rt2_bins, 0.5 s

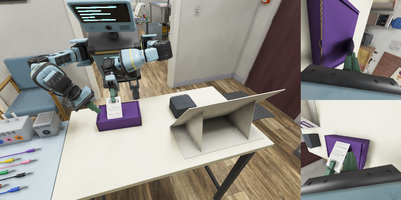R 622 -100 124, 0 54 -84, 28 -81 -52, 0. L 560 -24 128, 82 1 -57, 57 0 82, 0. Base. Camera 1200 84 618, -77 11 -62, 16 99 -2

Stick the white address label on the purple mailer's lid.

0 128 177 115 128 128 128 255 118 128 102 128 128 128 254 128 128 128
